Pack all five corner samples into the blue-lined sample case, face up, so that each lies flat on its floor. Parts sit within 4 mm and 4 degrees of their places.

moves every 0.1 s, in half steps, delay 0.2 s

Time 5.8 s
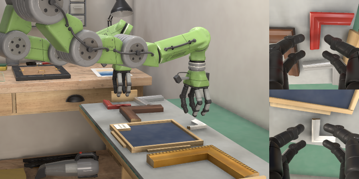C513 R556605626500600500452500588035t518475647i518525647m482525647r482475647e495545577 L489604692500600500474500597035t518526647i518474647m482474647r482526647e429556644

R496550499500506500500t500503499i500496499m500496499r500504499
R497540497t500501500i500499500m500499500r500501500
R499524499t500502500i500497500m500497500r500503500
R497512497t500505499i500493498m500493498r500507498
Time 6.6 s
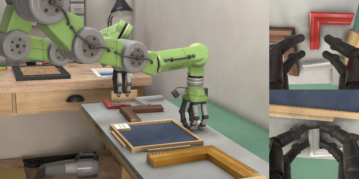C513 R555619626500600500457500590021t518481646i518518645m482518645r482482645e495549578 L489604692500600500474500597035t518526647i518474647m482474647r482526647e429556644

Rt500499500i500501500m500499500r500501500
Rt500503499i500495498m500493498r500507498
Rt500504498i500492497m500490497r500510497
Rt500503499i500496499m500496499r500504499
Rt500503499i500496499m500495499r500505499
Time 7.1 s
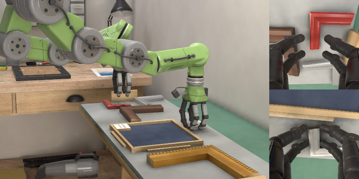C513 R555618626500600500457500590021t518481646i518518646m482518646r482482646e495549578 L489604692500600500474500597035t518526647i518474647m482474647r482526647e429556644

Rt500504499i500494498m500494498r500506498
Rm500493498r500507498
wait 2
R497472497
R494446494
R470434485500502500500t500504498i500493497m500493497r500507497
R438442472500504500500t500505498i500492497m500491497r500509497
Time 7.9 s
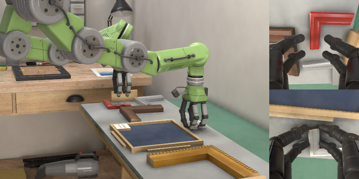C513 R555617626500600500457500590018t518482646i518517646m482517646r482483646e495549578 L489604692500600500474500597035t518526647i518474647m482474647r482526647e429556644

R410464461501506501500t500506497i500490496m500490496r500510496 L497498497500500500500
R393486453500508503500t500507497m500489496r500511496
R386498452497508503500t500507498
R386500452497506503500
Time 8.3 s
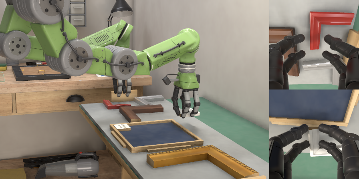C513 R544605622501600501460500591018t518483646i518516645m482517646r482483646e485555572 L489604692500600500474500597036t518526647i518474647m482474647r482526647e429556645

R387502453497506503500t500506498
R388502452497508503500
R388500452497508503500
R393502453500508503500
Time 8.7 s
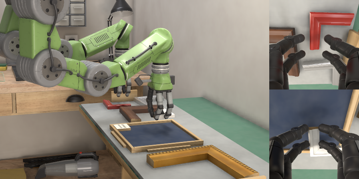C513 R521605612501600501464500593017t518483646i518516645m482517646r482483646e466564560 L489604692500600500474500597036t518526647i518474647m482474647r482526647e430556645

R413508461
R439514475497504503500
R469512487497502503500
Rt500505498i500493498m500491497r500508497
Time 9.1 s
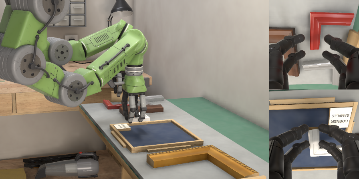C513 R500606603501600501469499595017t518483646i518516645m482517646r482483646e451568547 L489604692500600500474500597036t518526647i518474647m482474647r482526647e430556645

R497502497t500503499i500495499m500493498r500506498
hold
R497502497i500494498
R499522499
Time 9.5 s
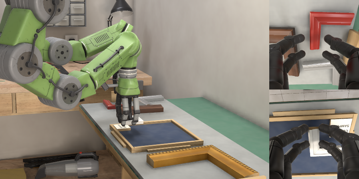C513 R496607601500600500470500595018t518483646i518516646m482517646r482483646e449569545 L490604692500600500474500597036t518526647i518474647m482474647r482526647e430556645

R499544499
R500544497
R500530497500500500500
R496514499
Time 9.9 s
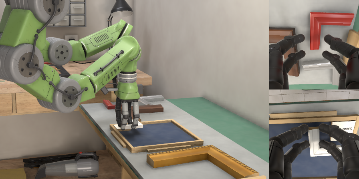C513 R496612601500600500470500595018t518482646i518516646m482517646r482483646e448572545 L489604692500600500474500597036t518526647i518474647m482474647r482526647e430556645

R490512496t499505499i500492497m500491496r500509497
R487512493i500491497m500489496r500510497
R484512493t500505499i500493498m500492497r500508497
R486510495t500501499i500497499m500497499r500503499
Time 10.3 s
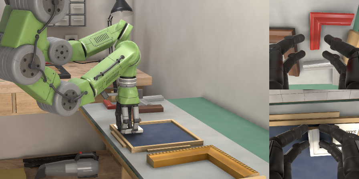C513 R496615601500600500470500595018t519482645i518516645m482517646r482483646e448574545 L489604692500600500474500597036t518526647i518474647m482474647r482526647e430556645

R486510495503500503500t500499500i500501500m500501500r500499500
R487508493514500505500m500501500
R487504490527498509500
R491504492536498512500
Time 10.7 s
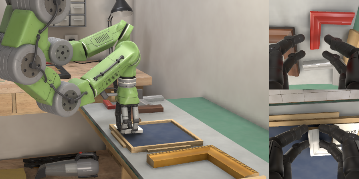C513 R496615601500600500470500596018t518482644i518516645m482517646r482482646e448574544 L490604692500600500474500597036t518526647i518474647m482474647r482526647e430556645

R496502496536500512500
R494502506527502509500t501497502
R492504517519500507500
R488504527t501496502
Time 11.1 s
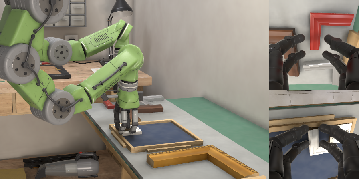C513 R494614601493597522470477593018t518484644i518517645m482518646r482482646e445579539 L489604692500600500474500597036t518526647i518474647m482474647r482526647e430556645

R485504530
R485504527t500495502
R488506519t500495503
Rt500495503 L499498499
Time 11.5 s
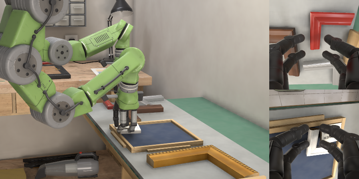C513 R493614605490595529471469591018t519484644i518517645m482518646r482482646e445580539 L489604692500600500474500597036t518526647i518474647m482474647r482526647e430556645

Rt500495503
hold
hold
R492508500t500494502
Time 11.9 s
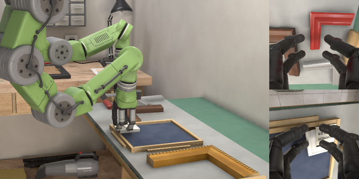C513 R491613608490595529471469591019t519483645i518517645m482518646r482481646e446580540 L489604692500600500474500597036t518526647i518474647m482474647r482526647e430556645

R487508499r500502499
R486508498
Rr500503499
Rr500503500
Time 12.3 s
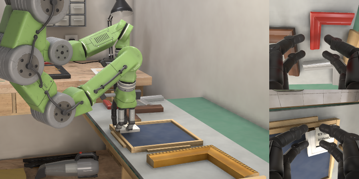C513 R491613608490595529471469591019t518482645i518517645m482518646r482481646e445580540 L490604692500600500474500597036t518526647i518474647m482474647r482526647e430556645

R493508499t501494502r500504500
R493506499t501490502i500503500m500503500r500501500 L499502499
R494500494t501488502i500504500m500504500r500499500 L497522500
R497488492499500501500 L497542503
R503464489490500496500t500490502r500498500 L497552503
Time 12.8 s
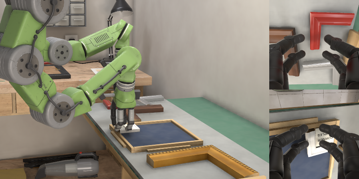C513 R490613608490595529471469591020t519482645i518518645m482518646r482481646e445580539 L489604692500600500474500597036t518526647i518474647m482474647r482526647e430556645

R511446483481500493500i500504500m500504500r500495500 L499550499500498500500t500497500i500502500m500502500r500498500
R534454458481498493500t499502500i500505501m500505501r500494501 L497538497t500497499i500505499m500505499r500495499
R560474428487498496500t499502500i500506501m500506501r500493501 L497526497t500498500i500502500m500502500r500498500
R573490409490498496500i500505501 L499512499t500495500i500505500m500505500r500495500
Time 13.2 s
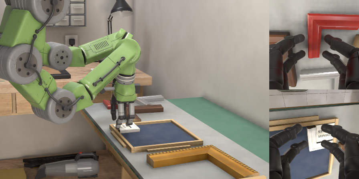C513 R491607606492597523471476593036t519470647i518522645m482522646r482479646e446576541 L489615692500600500473500596035t518525647i518474647m482474647r482525647e429561645

R575496406491496497500t500499499i500505500m500504500r500496500 L500502497
R575500406491496497500t500498500i500504500m500503500r500497500 Lt500496500i500505500m500505500r500496500
R577500405493496496500 Lt500499500i500501500m500501500r500499500
R577498408491498495500t500497500i500503500m500503500r500497500 Lt500495499i500507498m500507498r500493498
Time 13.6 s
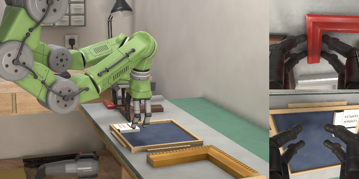C513 R506604589494599515468484593040t518472647i518528646m482528647r482472647e449570540 L489618692500600500473500596026t518521647i518479647m482479647r482521647e429563644

R577498408490498496500m500503500r500497500 Lt500491496i500513495m500513495r500486495
R577498408490496496500t500497500i500503500m500504500r500496500 Lt500488495i500517493m500517493r500483493
R575498406493496496500 Lr500484494
R575498406493498496500t500497500i500504500m500504500r500497500 Li500516494m500516494
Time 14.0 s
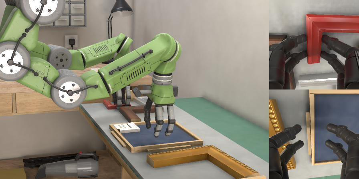C513 R522604569496599510466489593047t518468646i518531646m482531647r482469647e455566539 L489618692500600500473500596024t518520647i518480646m482480646r482520646e429563644

R577498405491498495500
R578498406491496495500t500496500i500504500m500503500r500496500
R576496409491496495500r500497500
R563496422493498496500t500497500i500503500m500503500r500497500
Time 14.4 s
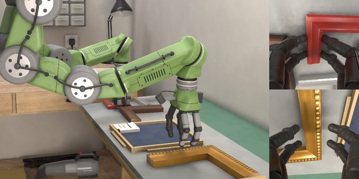C513 R538604550497600505464494593053t518465647i518535646m482535647r482466646e466562537 L489618692500600500473500596023t518519646i518481646m482481646r482519646e429563644

R548498438493498496500
R526498464
R508496488
hold
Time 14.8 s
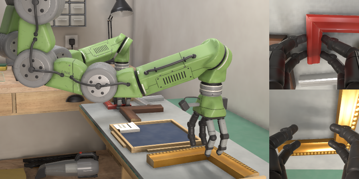C513 R552604533498600501462499592060t518462647i518538646m482537647r482463646e478560533 L489618692500600500473500596023t518519646i518481646m482481646r482519646e429563644

hold
hold
R499500499
R500500500
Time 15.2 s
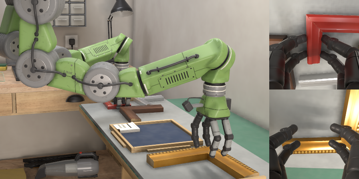C513 R553604532499600500461500592060t518462646i518538646m482538647r482462646e479559533 L489618692500600500473500596023t518519646i518481646m482481646r482519646e429563644

hold
R499500501
R497500500
hold
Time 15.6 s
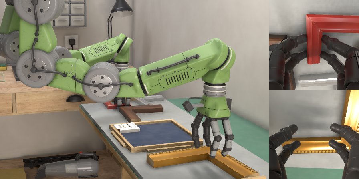C513 R554604532499600500461500592060t518462646i518538646m482538647r482462646e479560533 L489618692500600500473500596023t518519646i518481646m482481646r482519646e429563644

hold
L499472499
L500444494500498500500
L509434467500482500500
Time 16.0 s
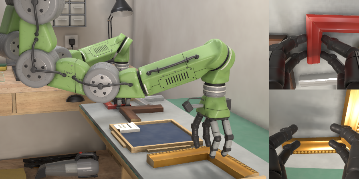C513 R554604532499600500461500592060t518462646i518538646m482538647r482462646e479560533 L489618692500600500473500596023t518519646i518481646m482481646r482519646e429563644

L520444436500460500500
L529464409499442501500
L537488392499432501500
L540498383499428501500
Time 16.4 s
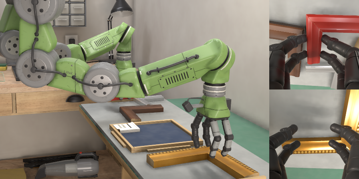C513 R554604532499600500461500592060t518462646i518538646m482538647r482462646e479560533 L492605683500600501455500589023t518519646i518481646m482481646r482519646e429559642

L538502384499426501500
L538500384499426499500e514514474
Re503498500 L537500383499426499500e519512474
Re494474500 L538500382499426499500e525508474
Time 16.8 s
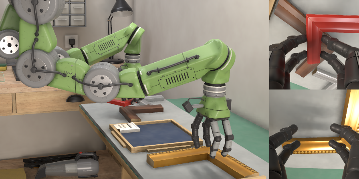C513 R554604532499600500461500592060t518462646i518538646m482538647r482462646e479560533 L501605659499600501416499555023t518519646i518481646m482481646r482519646e430563636

L537500383499426499500e532508475
L538498384499426499500e535502472
L535504390497430500500e538506472
Re500496500 L529510414499446499500e524500484
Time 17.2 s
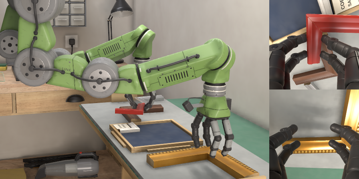C513 R554604532499600500461500592061t518462646i518538646m482538647r482462646e478556533 L509605635500600501400500504023t518519646i518481646m482481646r482519646e435564630

L516522443499464499500
L506516473
L498508493499494499500
hold
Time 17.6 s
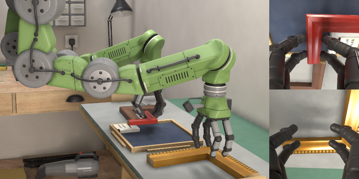C513 R554604532499600500461500592061t518462646i518538646m482538647r482462646e478556533 L515608619499600501405500469023t518519646i518481646m482481646r482519646e440565625

L499500501499500499500
L499500501
hold
L497498500
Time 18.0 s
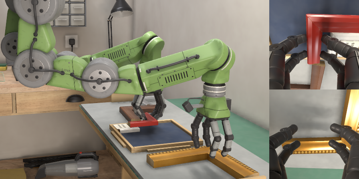C513 R554604532499600500461500592061t518462646i518538646m482538647r482462646e478556533 L515608618500600500405500468023t518519646i518481646m482481646r482519646e440566625

hold
hold
L497500503
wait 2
L497498500
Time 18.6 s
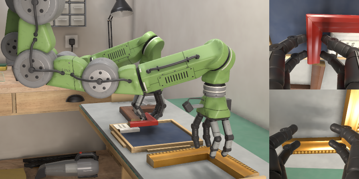C513 R554604532499600500461500592061t518462646i518538646m482538647r482462646e478556533 L515609619500600500405500469023t518519646i518481646m482481646r482519646e440566625

Le508510500
hold
hold
L497518503
L497536503
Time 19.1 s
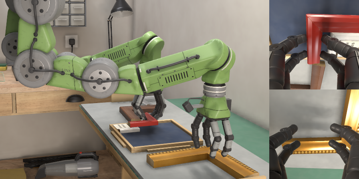C513 R554604532499600500461500592061t518462646i518538646m482538647r482462646e478556533 L515608618500600500405500469023t518519646i518481646m482481646r482519646e440567625

L496536502
L497524500
L496512504
L496502510
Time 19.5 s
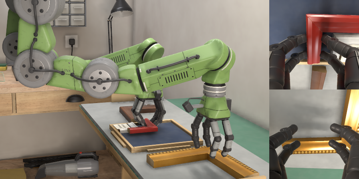C513 R554604532499600500461500592061t518462646i518538646m482538647r482462646e478556533 L515615619500600500405500468023t518519646i518481646m482481646r482519646e440570625

L495498511
L495498509t500492497i500512496m500512496r500488496
Lt500497499i500504499m500504499r500496499
L496498502500500503500t500501500i500499500m500499500r500501500
